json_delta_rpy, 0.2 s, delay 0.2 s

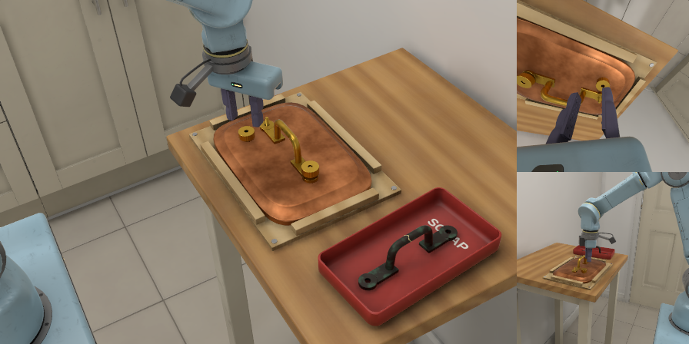R 496 31 91, 0 -1 -100, -56 83 -1, 33. Camera 198 -744 709, 29 69 -67, 89 -45 -8

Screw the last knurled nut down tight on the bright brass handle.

{"arm": {"position": {"x": -0.5, "y": 2.3, "z": -4.1}, "rotation": {"roll": 0.0, "pitch": 0.1, "yaw": 19.6}}}
